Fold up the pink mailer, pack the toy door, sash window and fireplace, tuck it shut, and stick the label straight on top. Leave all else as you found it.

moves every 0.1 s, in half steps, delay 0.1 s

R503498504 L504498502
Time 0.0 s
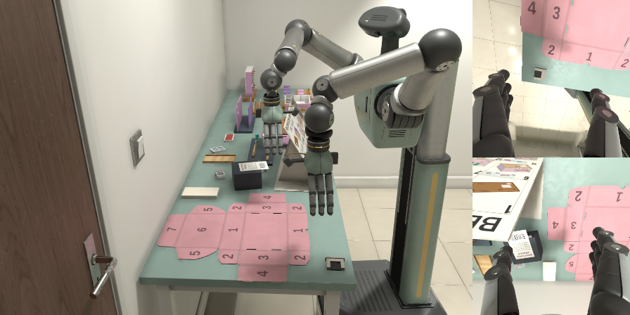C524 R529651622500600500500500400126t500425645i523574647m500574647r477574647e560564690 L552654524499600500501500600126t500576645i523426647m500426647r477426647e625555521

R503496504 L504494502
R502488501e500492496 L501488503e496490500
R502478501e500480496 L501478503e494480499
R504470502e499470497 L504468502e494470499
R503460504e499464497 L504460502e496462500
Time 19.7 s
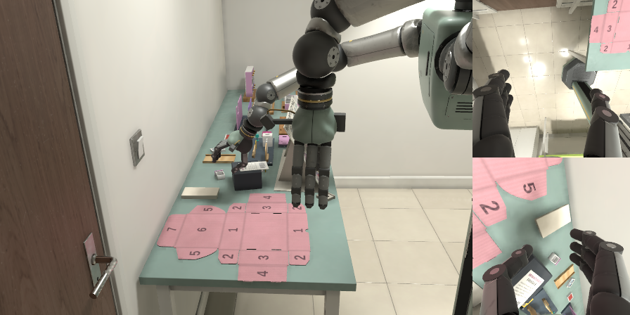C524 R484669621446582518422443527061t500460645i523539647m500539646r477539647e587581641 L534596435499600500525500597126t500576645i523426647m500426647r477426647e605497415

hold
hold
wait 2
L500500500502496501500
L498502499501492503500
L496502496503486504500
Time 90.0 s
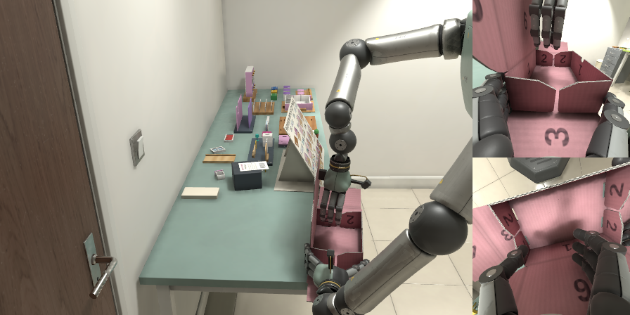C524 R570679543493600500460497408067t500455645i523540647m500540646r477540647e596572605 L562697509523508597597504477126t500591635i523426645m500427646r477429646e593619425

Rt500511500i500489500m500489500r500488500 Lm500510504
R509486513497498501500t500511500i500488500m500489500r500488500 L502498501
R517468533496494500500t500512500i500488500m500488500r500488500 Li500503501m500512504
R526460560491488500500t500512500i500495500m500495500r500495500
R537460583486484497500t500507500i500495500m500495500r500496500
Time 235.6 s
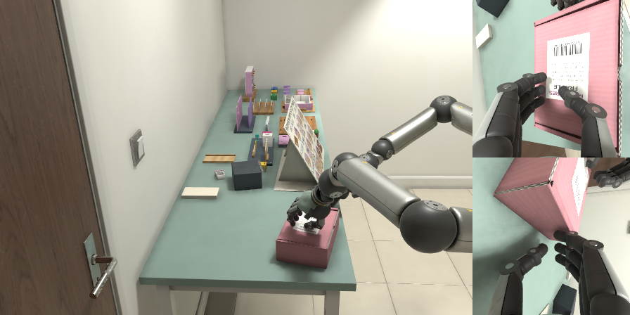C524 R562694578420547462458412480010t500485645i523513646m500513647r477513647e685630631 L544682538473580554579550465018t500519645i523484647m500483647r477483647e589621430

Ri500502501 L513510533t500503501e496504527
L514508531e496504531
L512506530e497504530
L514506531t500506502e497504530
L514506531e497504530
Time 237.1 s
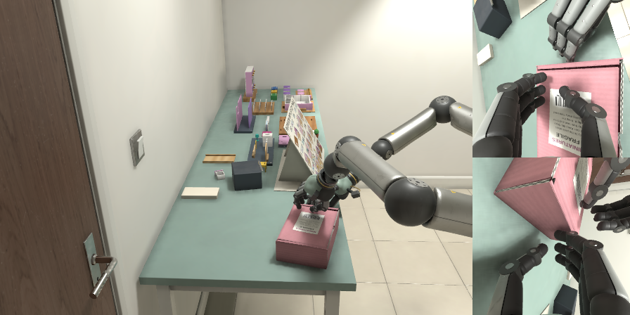C524 R562694578420547462458412480010t500485645i523514647m500513647r477513647e685630631 L551678559473580554579550465023t500523647i523484647m500483647r477483647e589618449

L500474496e504484504
L501490498t500495499
Lt500497499
Ri500499500
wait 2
L502498496
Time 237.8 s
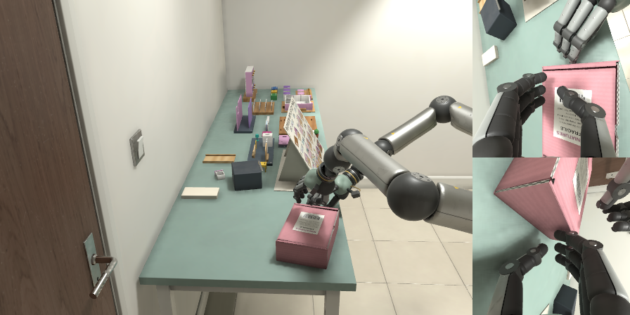C524 R562694578420547462458412480010t500485645i523513647m500513647r477513647e685630631 L551674559473580554579550465018t500519645i523484647m500483647r477483647e589615448

L501496494
hold
hold
hold
L482504469
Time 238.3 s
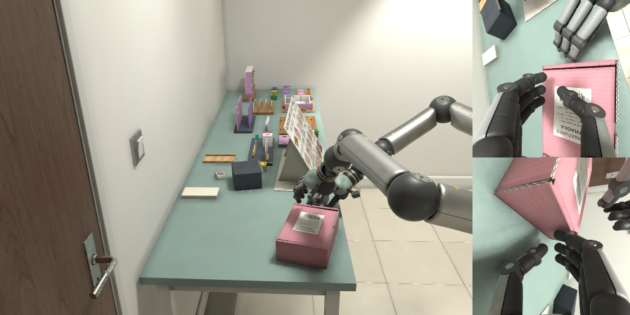C524 R562694578420547462458412480010t500485645i523513647m500513647r477513647e685630631 L551674558473580554579550465018t500519645i523484647m500483647r477483647e589615448

L462512437
L455514420
L459514424e500512446
L464516433e502512452
L470518447502498501500e501516462
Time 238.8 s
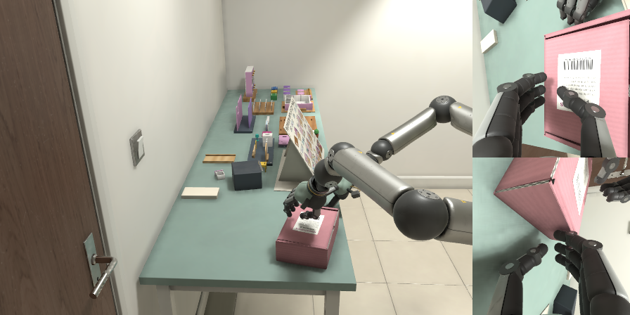C524 R562694578420547462458412480010t500485645i523513647m500513647r477513647e685630631 L539678539473580554579551465018t500519645i523484647m500483647r477483647e589619433

L483526467
L495530488500500500500
L507518517
L514510536
L517508546
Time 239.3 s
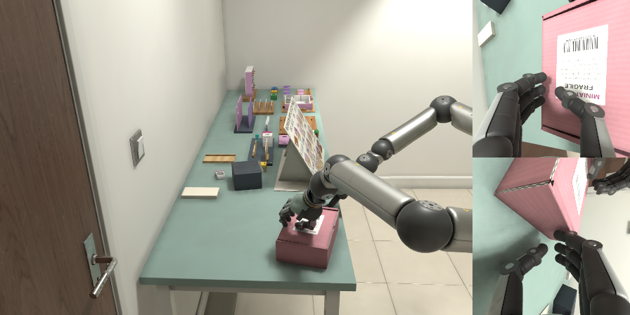C524 R562694578420547462458412480010t500485645i523513647m500513647r477513647e685630631 L539682541472579554579551466013t500514643i523484647m500483647r477483647e588622432

L519506547t500506502
L521504548
L521504548t500509503e498494548
L521504548
L521504548t500510504
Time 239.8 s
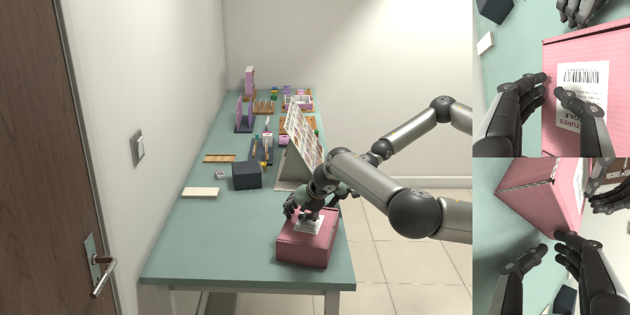C524 R562694578420547462458412480010t500485645i523513647m500513647r477513647e685630631 L543682553472579554579551466014t500514643i523484647m500483647r477483647e588621443

L519506547t500510504
L519502543t500511504
L518488522t500511504
L515474492t500511504
L514476453t500508502
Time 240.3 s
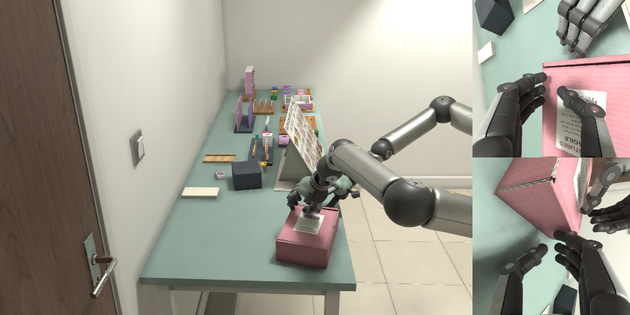C524 R562694578420547462458412480010t500485645i523513647m500513647r477513647e685630631 L547679558473580554579551465023t500524647i523484647m500483647r477483647e588619449

R502496496500500500500 L514486422t500498499e501494425
L512494408t500494498e504498415
L510498407e508504417
L509506418
L510512436
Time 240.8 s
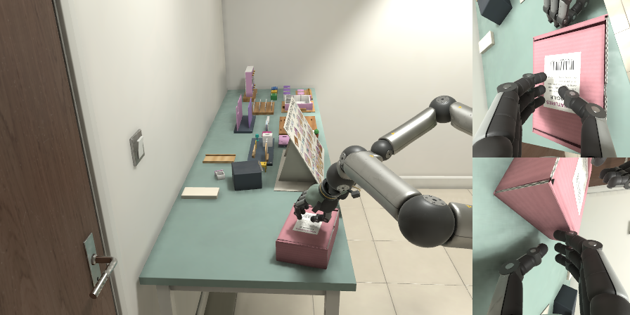C524 R562694578420547462457412480010t500485645i523513647m500513647r477513647e685630631 L550679535472579554579551466019t500520646i523484647m500483647r477483647e590620426

L505520462t500498499
L504526488
L508518515
L514508536
L516504548t500503502
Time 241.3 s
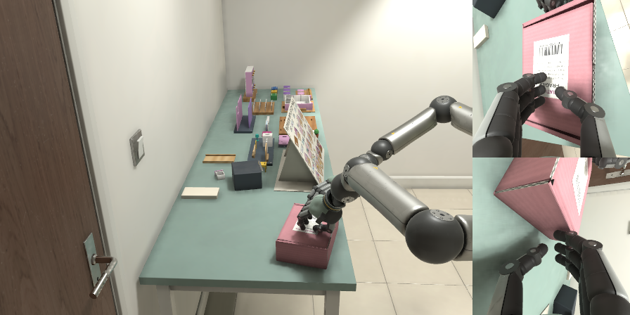C524 R562694578420547462457412480010t500485645i523513647m500513647r477513647e685630631 L552683536472579554579551466014t500514643i523484647m500483647r477483647e590622424

L519504547t500505502e492494547
L519502547e494492548
L519502547t500507503
L519502547t500508503
L517504546t500508503
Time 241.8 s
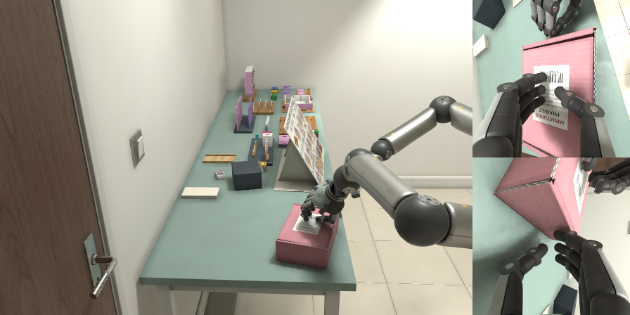C524 R562694578420547462457412480010t500485645i523513647m500513647r477513647e685630631 L556683549472580554579551466014t500515644i523484647m500483647r477483647e588620436

L519504547t500509503
L518502545
L511488528t500510503
L505474507
L502464496t500506501e505478503
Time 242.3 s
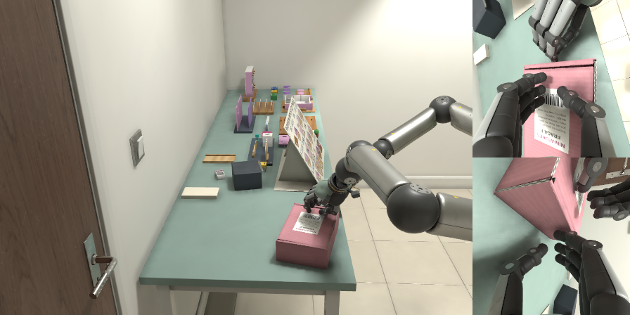C524 R562694578420547462457412480010t500485645i523513647m500513647r477513647e685630631 L559680556473580554579550465022t500522646i523484647m500483647r477483647e588619444

L501462494t500498499
L500474496t500495499
Lt500495499
hold
Lt500498499
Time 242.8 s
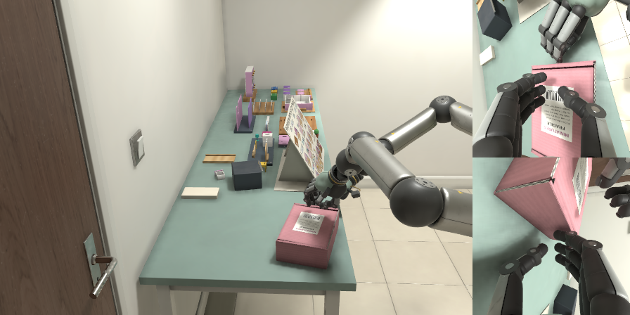C524 R562694578420547462457412480010t500485645i523513647m500513647r477513647e685630631 L558675555473580554579551466019t500520646i523484647m500483647r477483647e589616443

R504494500t500498500i500502500m500502500r500502500 L503494495t500500499i500499500m500499500r500499500
R517472511t500495500i500505500m500505500r500506500 L497468474t500504500i500495500m500496500r500496500
R531448522t500492500i500508500m500509500r500509500 L491440451t500508500i500492500m500492500r500492500
R541434525t500489500i500511500m500511500r500511500 L490434435499504502500t500510500i500489500m500490500r500490500
R546430520t500488500i500512500m500511500r500511500e555472511 L490446426498510504500t500511500i500489500m500489500r500489500
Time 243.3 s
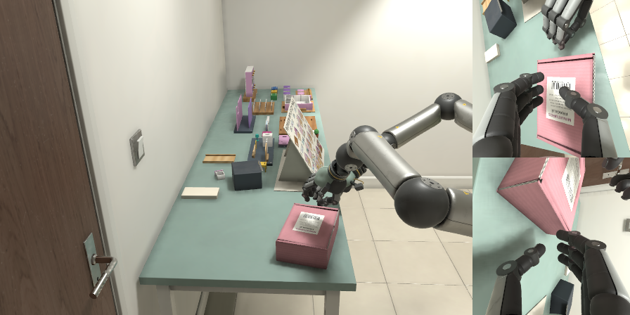C524 R568685582420547463458412480025t500478645i523520647m500521647r477521647e694627634 L557665546473579554578551465031t500525645i523476647m500476647r477476647e591612435

R548428515t500488500i500512500m500511500r500511500e558472509 L488462420496516504500t500512500i500488500m500489500r500488500e515488434
R555426511t500488500i500512500m500512500r500511500e563478509 L485472412495520506500t500512500i500488500m500488500r500488500e518492428
R558424509t500488500i500511500m500512500r500512500e565484508 L487478409495522506500t500511500i500489500m500489500r500489500e519500429
R555428507t500489500i500510500m500510500r500510500e558488504 L488480407495522506500e520504432
R533456505 L487478409495522506500e522504437
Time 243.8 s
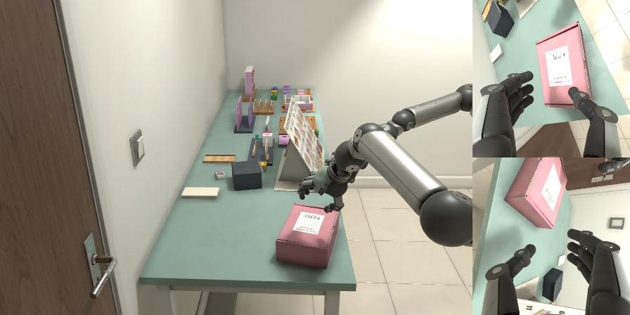C524 R583664586420547463458412480061t500460645i523539647m500539647r477539647e712622636 L553657520478580556566554447063t500541645i523460647m500460647r477460647e596611415

R511486501 L484478410495522506500e523504444
L484480412495522506500e523504449
L487482418495520506500e521502457
L494486448498512504500
L500494482499504502500
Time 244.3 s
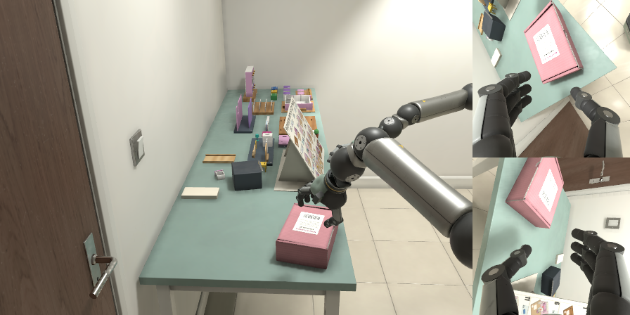C524 R583664586420547463457412480065t500458645i523541647m500540647r477540647e713621636 L549653502483581556554556436065t500542645i523459647m500459647r477459647e602612401

hold
hold
hold
hold
R504496497
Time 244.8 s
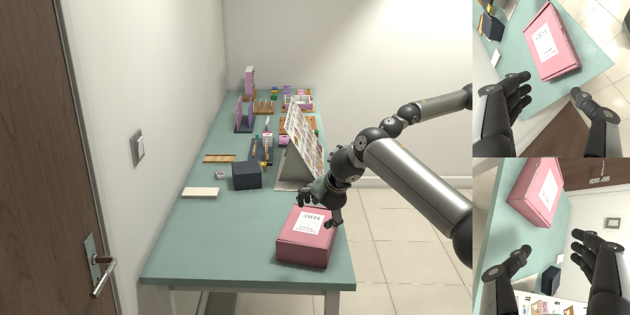C524 R583664586420547462457412480065t500458645i523541647m500540647r477540647e713621636 L549653502483581556553555436065t500542645i523459647m500459647r477459647e602612401

L503498499
R503496499
hold
hold
hold
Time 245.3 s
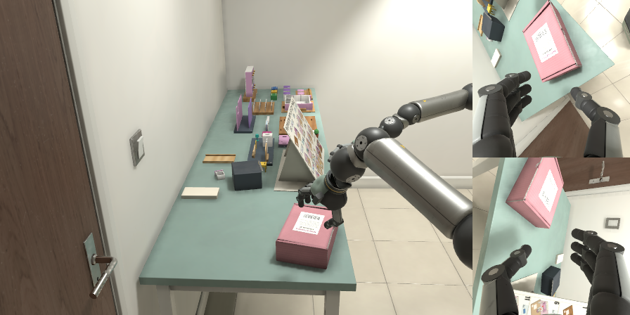C524 R583664586420547462457412480065t500458645i523541647m500540647r477540647e714621636 L549653502483581556553555436065t500542645i523459647m500459647r477459647e602612401

hold
hold
hold
hold
hold
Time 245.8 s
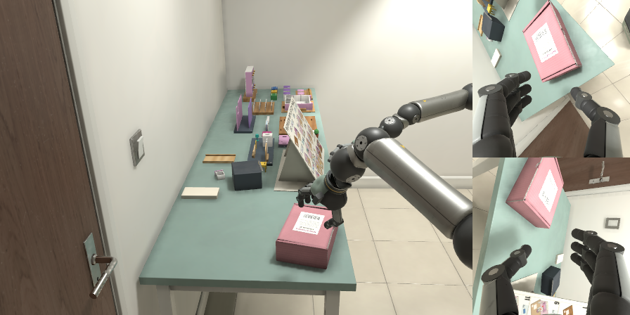C524 R583664586420547463457412480065t500458645i523541647m500540647r477540647e714621636 L549653502483581556553555436065t500542645i523459647m500459647r477459647e602612401

done
